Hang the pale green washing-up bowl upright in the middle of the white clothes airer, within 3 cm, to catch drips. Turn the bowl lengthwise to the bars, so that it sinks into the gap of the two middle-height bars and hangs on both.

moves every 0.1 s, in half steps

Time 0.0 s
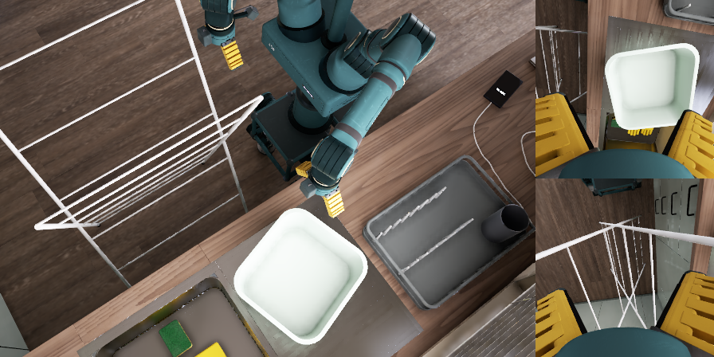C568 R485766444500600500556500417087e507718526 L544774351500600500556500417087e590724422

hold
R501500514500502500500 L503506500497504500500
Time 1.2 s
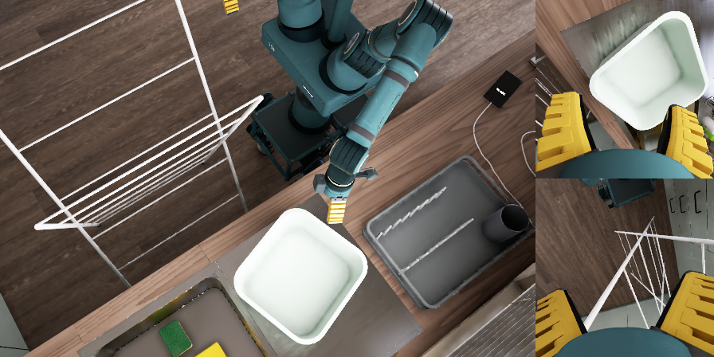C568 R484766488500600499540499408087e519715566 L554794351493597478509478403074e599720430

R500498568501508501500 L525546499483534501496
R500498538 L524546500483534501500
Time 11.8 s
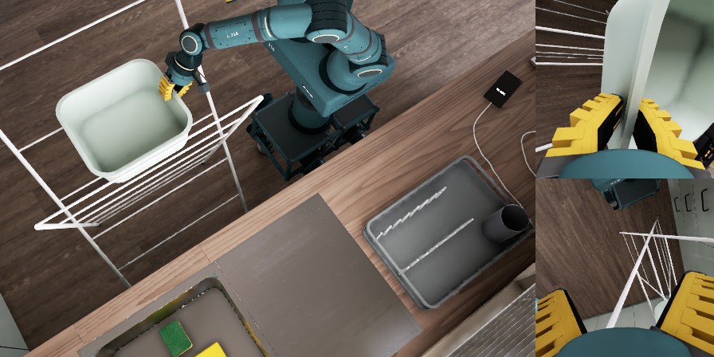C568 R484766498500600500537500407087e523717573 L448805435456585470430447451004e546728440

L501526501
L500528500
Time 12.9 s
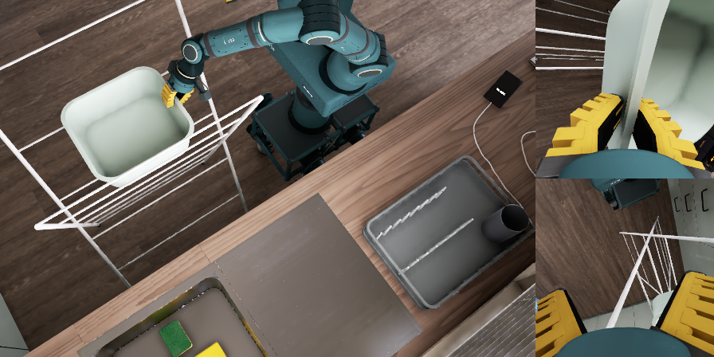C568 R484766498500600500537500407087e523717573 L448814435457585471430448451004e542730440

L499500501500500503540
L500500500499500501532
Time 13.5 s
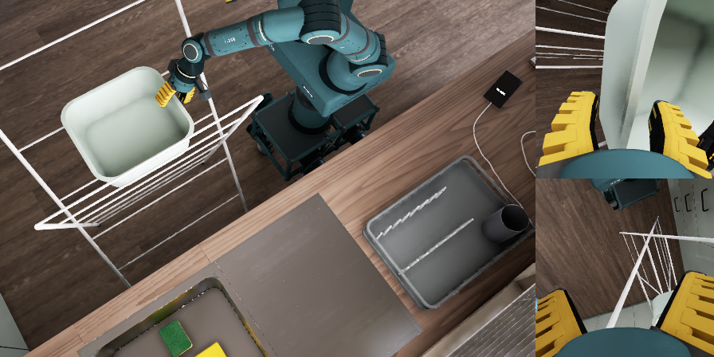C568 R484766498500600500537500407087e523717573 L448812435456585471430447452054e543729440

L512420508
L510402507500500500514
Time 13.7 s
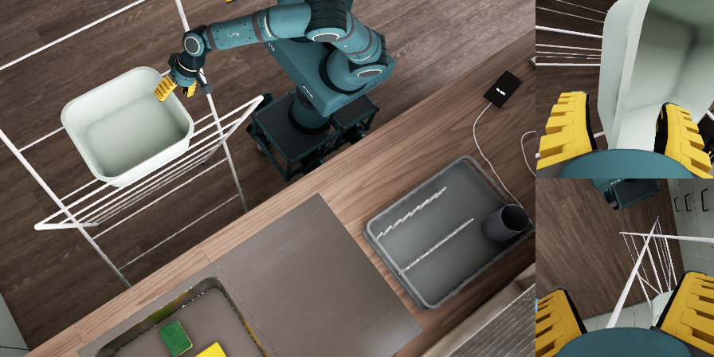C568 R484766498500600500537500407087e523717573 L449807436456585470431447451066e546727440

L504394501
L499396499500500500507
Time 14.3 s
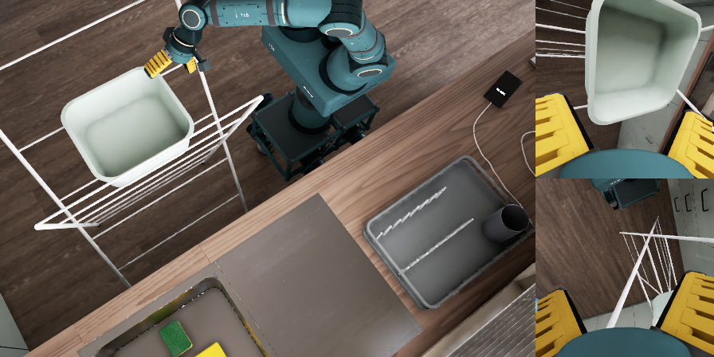C568 R484766498500600500537500407087e523717573 L449780436456585470431447451087e553723441

hold
hold
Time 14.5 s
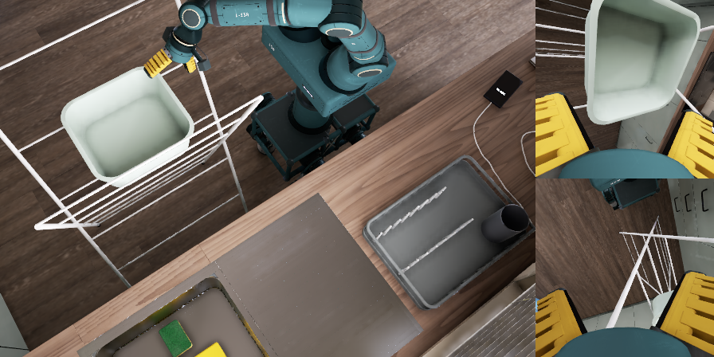C568 R484766498500600500537500407087e523717573 L449780436456585470431447451087e553723441

L500502500
hold
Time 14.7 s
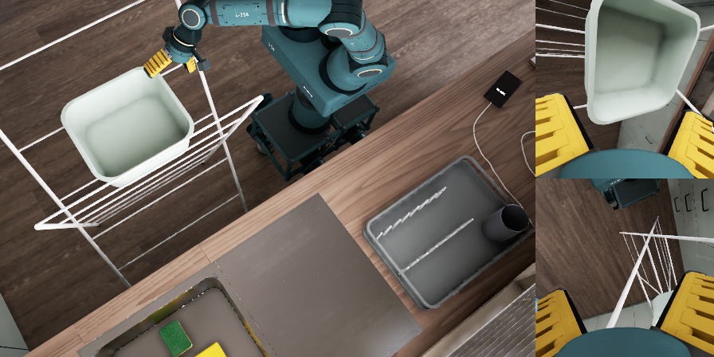C568 R484766498500600500537500407087e523717573 L449780436456585470431447451087e553723441

L501502499
L500502500
L500502500
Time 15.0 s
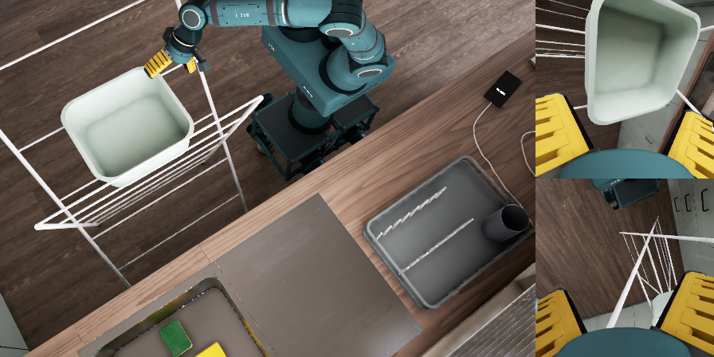C568 R484766498500600500537500407087e523717573 L449780436456585470431447451087e553723441

hold
hold
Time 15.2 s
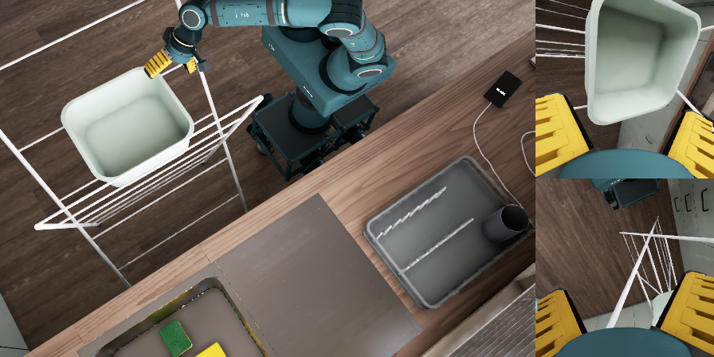C568 R484766498500600500537500407087e523717573 L449780436456585470431447451087e553723441

hold
hold
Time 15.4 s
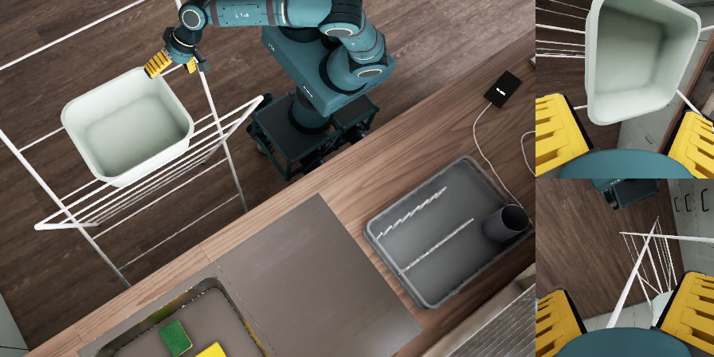C568 R484766498500600500537500407087e523717573 L449780436456585470431447451087e553723441

hold
hold
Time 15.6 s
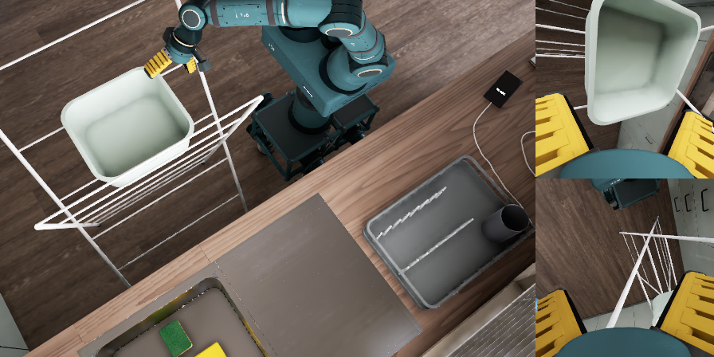C568 R484766498500600500537500407087e523717573 L449780436456585470431447451087e553723441

hold
hold
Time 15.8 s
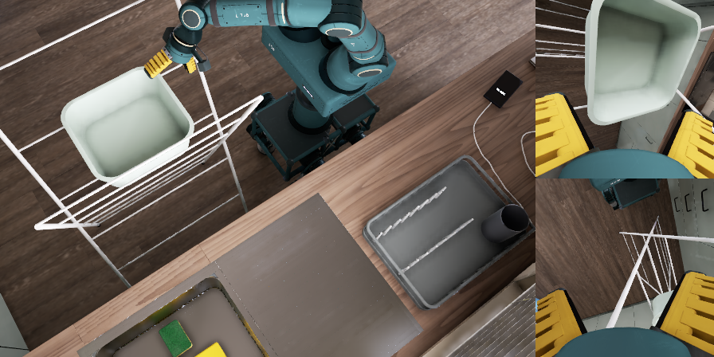C568 R484766498500600500537500407087e523717573 L449780436456585470431447451087e553723441

done
